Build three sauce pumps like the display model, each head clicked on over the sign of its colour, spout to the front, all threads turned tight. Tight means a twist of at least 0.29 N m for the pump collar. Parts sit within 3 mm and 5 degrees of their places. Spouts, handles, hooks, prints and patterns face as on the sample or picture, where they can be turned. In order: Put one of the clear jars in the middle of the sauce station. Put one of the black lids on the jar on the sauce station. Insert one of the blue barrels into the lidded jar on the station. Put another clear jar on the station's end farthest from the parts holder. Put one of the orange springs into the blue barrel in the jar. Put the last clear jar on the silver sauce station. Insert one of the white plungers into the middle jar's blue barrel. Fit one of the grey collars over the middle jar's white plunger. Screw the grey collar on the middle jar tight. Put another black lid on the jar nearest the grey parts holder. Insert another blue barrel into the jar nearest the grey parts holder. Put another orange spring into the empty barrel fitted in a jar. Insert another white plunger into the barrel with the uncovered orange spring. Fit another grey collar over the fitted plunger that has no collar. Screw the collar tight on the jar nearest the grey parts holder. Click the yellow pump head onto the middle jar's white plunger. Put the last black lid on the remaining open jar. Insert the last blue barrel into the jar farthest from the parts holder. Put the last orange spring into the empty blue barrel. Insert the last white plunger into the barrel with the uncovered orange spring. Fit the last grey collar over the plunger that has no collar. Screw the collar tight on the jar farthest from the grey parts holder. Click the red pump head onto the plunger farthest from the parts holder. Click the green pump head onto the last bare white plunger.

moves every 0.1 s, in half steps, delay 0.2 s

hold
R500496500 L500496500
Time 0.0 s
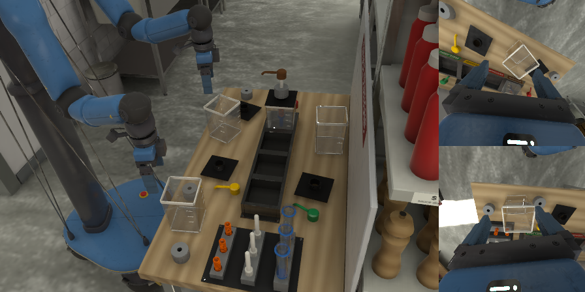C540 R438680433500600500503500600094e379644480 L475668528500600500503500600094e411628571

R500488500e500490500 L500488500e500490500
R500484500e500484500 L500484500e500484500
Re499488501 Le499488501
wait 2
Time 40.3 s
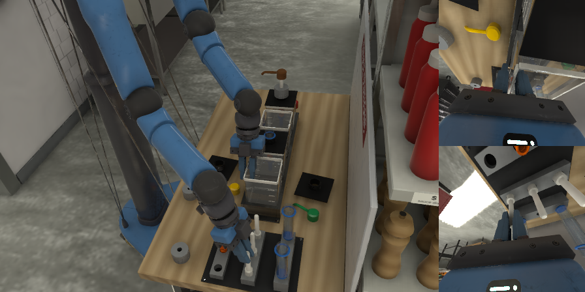C540 R496707383529594482552500586011e436637459 L501705450492594467596498473019e473619536

R500466500
R500456500
R496450504500498500500 L500492500
R490446506500494500500 L500478500
R485434519500488500500 L501460501
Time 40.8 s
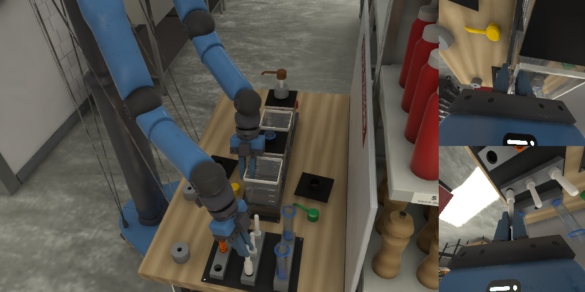C540 R496697383529594482551500586011e435638460 L501704450492594467596498473019e473620536

R482414534500484500500 L501440501
R487404555500482500500 L498434504
R497406572501482499500 L497442511500496500500
R510420593503484500500 L498454531501488501540
R524436605501488501500 L498462561503476500540
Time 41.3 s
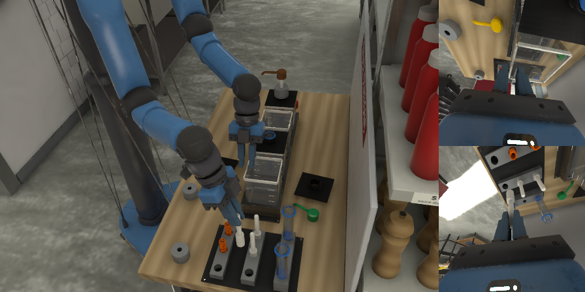C540 R492674395532594486539501592011e431640467 L501689451493594467596498474019e470625542

R533448612500488500500 L499474586503466500540
R537458617501488499500 L500488605504460502536
R541466618501490499500 L502502613506456500500
R544474619503490500500 L503514615506454500500
R544478619503488500500 L504522612507454502500
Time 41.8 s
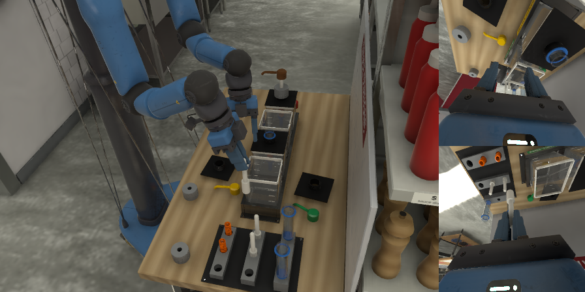C540 R500661422533594489529501596011e429642476 L501683471502595469600499501063e464635558

R547480619501486499500 L505528611505454503500
R547484619500486500500 L507532609505456503500
R547486619500484500500 L508534611505456503500
R545490613501480499500 L508532611505456503500
R538494603503480500500 L507532609507456505500
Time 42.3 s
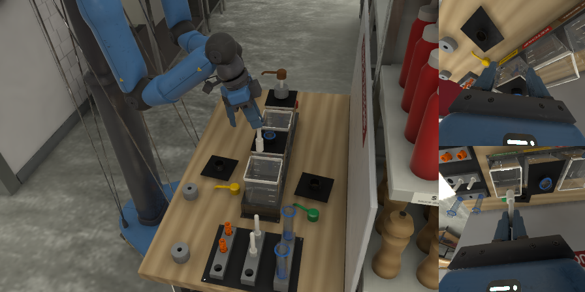C540 R513655457533594494516501599011e430643484 L502691505512597477588500547064e451644585

R532502584503484500500 L507534609507454505500
R525510561501488499500 L505534608507454505500
R515516538501490499500 L507532609505456506500
R506520516 L508530608505456506500
R501516504 L507530609505456506500
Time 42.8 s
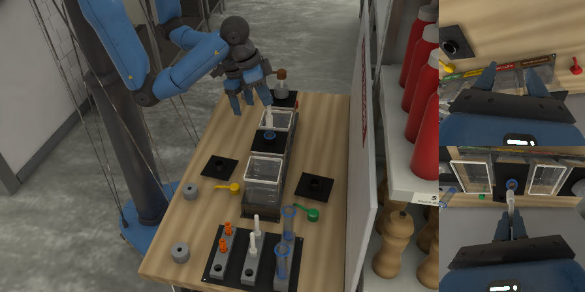C540 R521656477534594499502500600011e433642486 L504700536515598488560500580064e438643599

L507526609504456507500
L509524610504454507500
R500500500 L509524610504454507500
L509524610504456510500
L511522608504456510500
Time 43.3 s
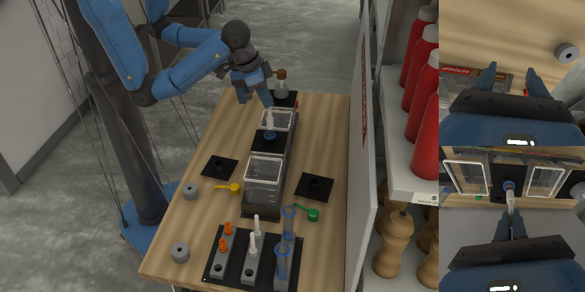C540 R521659478534594500502499600011e432643486 L506708567510599497520501598064e427642600

L510520604502458509500
L510520595501460510500
L510522577500468508500
L508524557501478504500
L505524536503486503500
